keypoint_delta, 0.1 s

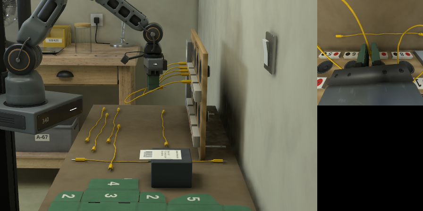R -17 396 1847, 0 100 0, -18 0 98, 11. Base. Camera 568, 0 25 97, 100 -1 0

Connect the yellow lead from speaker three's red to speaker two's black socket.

R537470508494500510504500489 B500500500
